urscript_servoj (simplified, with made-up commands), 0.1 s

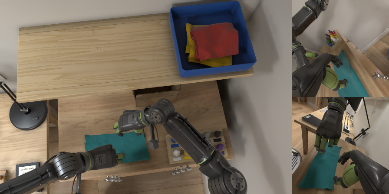R joints 58 36 -54 79 91 -75 -40, 523 -141 89, -12 4 -99, 28 96 0, 47, tips 15 15 124, 24 78 125, 6 78 125, -10 41 66, -21 40 59. L joints 83 25 -101 98 87 -39 -26, 446 -45 74, 19 -2 -98, 8 100 -1, 47, tips 15 -16 124, 24 -78 125, 6 -78 126, -10 -40 66, -21 -39 59. Torso joints 468. Base. Camera 337 -149 1044, 31 -8 -95, -22 -98 1
right: servoj([1.0163, 0.6301, -0.9507, 1.3770, 1.5884, -1.3018, -0.7055])
right: rq_move(129)
right: set_thumb([0.015, 0.015, 0.124])
right: set_index([0.024, 0.078, 0.125])
right: set_middle([0.006, 0.078, 0.125])
right: set_ring([-0.010, 0.041, 0.066])
right: set_little([-0.021, 0.040, 0.059])
left: servoj([1.4497, 0.4296, -1.7626, 1.7091, 1.5161, -0.6721, -0.4584])
left: rq_move(130)
left: set_thumb([0.015, -0.016, 0.124])
left: set_index([0.024, -0.078, 0.125])
left: set_middle([0.006, -0.078, 0.126])
left: set_ring([-0.010, -0.040, 0.066])
left: set_little([-0.021, -0.039, 0.059])
set_torso([0.468])
set_base([0.000, 0.000, 0.0000])

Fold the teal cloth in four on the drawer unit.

right: servoj([1.0347, 0.5723, -0.9963, 1.3321, 1.5906, -1.3019, -0.7774])
right: set_thumb([0.015, 0.016, 0.124])
left: servoj([1.4299, 0.3813, -1.7701, 1.6749, 1.4827, -0.6576, -0.4306])
left: set_middle([0.007, -0.079, 0.126])
left: set_ring([-0.010, -0.040, 0.067])
set_torso([0.470])
